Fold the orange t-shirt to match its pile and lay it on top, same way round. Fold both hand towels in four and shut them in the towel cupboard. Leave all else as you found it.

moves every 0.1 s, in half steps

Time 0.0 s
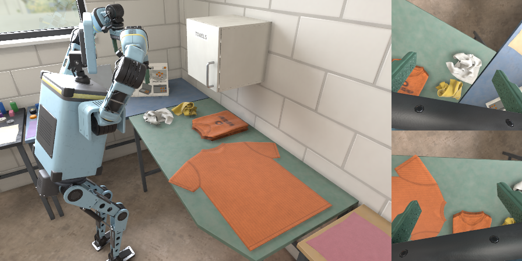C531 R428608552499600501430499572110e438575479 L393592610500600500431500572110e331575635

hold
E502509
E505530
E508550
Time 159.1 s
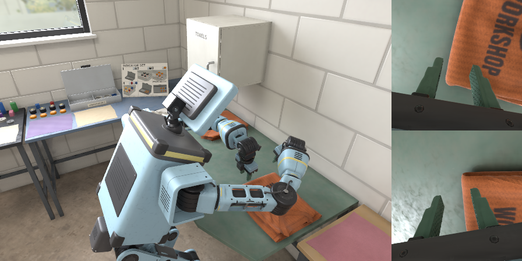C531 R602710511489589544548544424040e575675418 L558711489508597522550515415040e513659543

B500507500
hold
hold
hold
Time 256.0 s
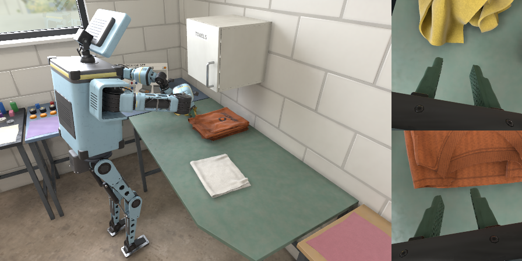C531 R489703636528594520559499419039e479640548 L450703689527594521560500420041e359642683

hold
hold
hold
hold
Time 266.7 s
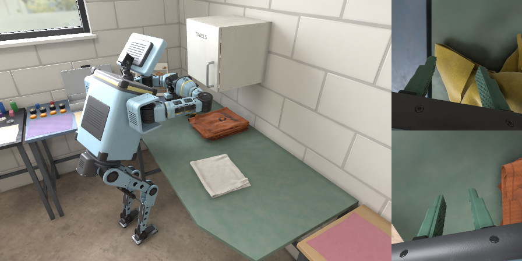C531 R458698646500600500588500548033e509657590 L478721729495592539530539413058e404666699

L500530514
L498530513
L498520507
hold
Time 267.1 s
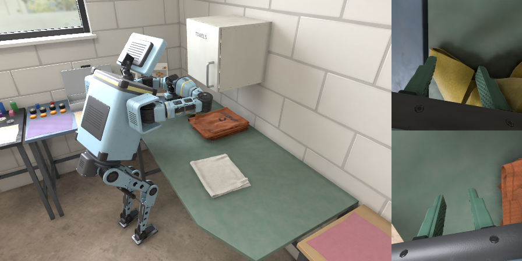C531 R458698646500600500588500548033e509657590 L478727732495592539530539413058e404669698

hold
hold
L500504500
L497508500
L496510499
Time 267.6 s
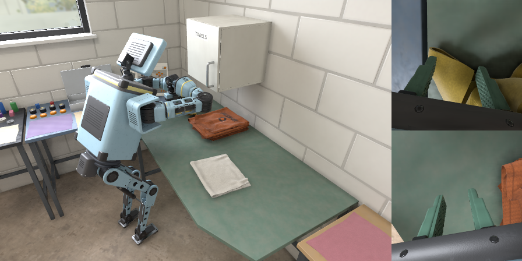C531 R458698646500600500588500548033e509657590 L477728732495592539530539413058e404669698

L497510500500498500500
hold
hold
hold
L500502500500500500491
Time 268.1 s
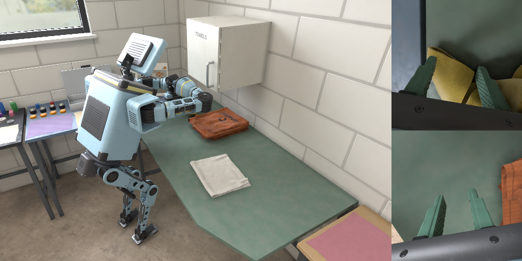C531 R458698646500600500588500548033e509657590 L477729732495592539531539413057e404670698

hold
hold
hold
L500500500500500500491
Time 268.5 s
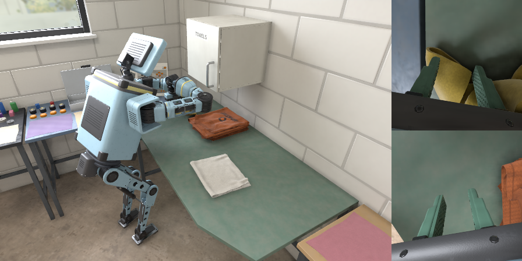C531 R458698646500600500588500548033e509657590 L477729732495592539531539413048e404670698

L499502501
hold
hold
L500500500500502500490
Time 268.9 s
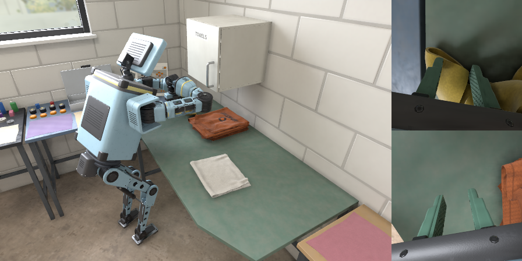C531 R458698646500600500588500548033e509657590 L477729732495592539531539413039e404670698

hold
hold
hold
L500500500500500500493
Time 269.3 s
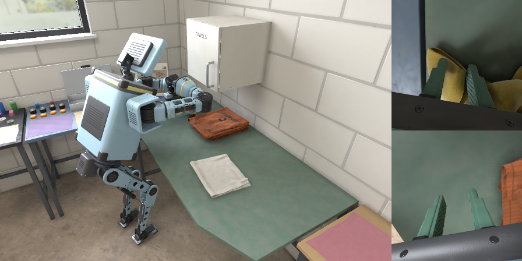C531 R458698646500600500588500548033e509657590 L477729732495592539530539413023e404670699

hold
hold
hold
L500500500500500500492
hold
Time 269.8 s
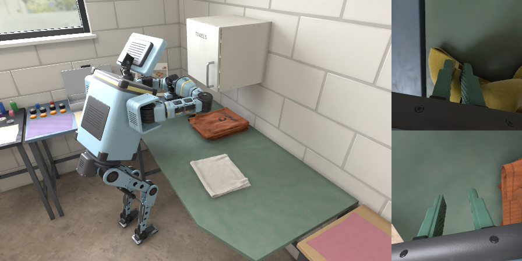C531 R458698646500600500588500548033e509657590 L477729732495592539531539413014e404670699

hold
hold
L500502500500500500494
hold
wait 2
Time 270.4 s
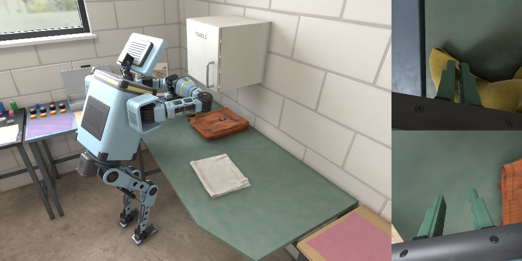C531 R458698646500600500588500548033e509657590 L477730732495592539531539413007e404670699

L500498500500500500495
hold
L500500500
hold
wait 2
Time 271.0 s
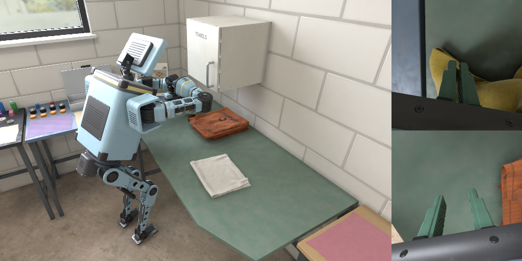C531 R458698646500600500588500548033e509657590 L477729732495592539531539413004e404670699

L496486504494488497500
L491470508487478493500
L488464511485476490500
L487464512485476490500
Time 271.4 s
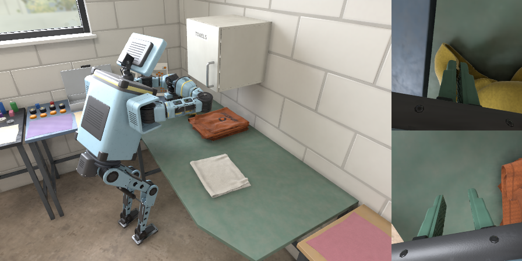C531 R458698646500600500588500548033e509657590 L475724733495595532543531415004e403667700

L488464511486474491500
L487466510486474491500
L484470510489474491500
L479474512492472491500
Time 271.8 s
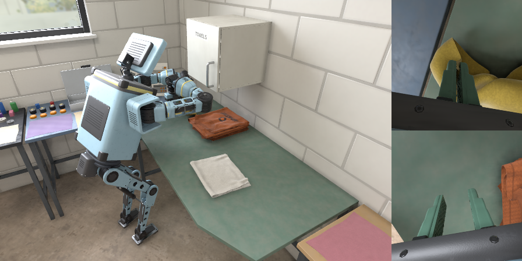C531 R458698646500600500588500548033e509657590 L472717736497598522561519423004e400664704

L479478512495470491500
L479478512494470494500
L479478509494470494500
L477478511496470493500
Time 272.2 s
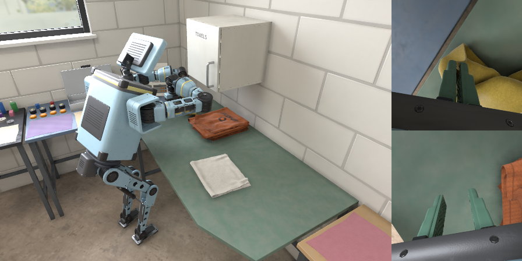C531 R458698646500600500588500548033e509657590 L468712738498599517577512438004e394662709

L479478512496470493500
L479478512493470493500
L480478511493472493500
L479478512496470493500
